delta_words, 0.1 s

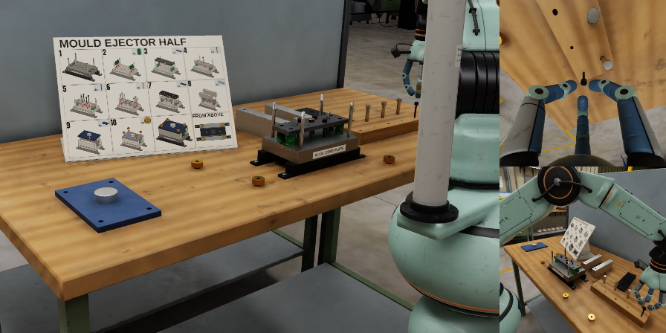R 502 369 1650, 1 100 -1, 26 0 97, 22, tips 0 -19 146, 17 10 147, -16 9 146. Base. Camera 1380, 1 35 94, 100 -4 0

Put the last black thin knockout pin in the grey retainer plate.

R down 4 tipaway 0 close 1t500500500i499499500m500500500 B500500500
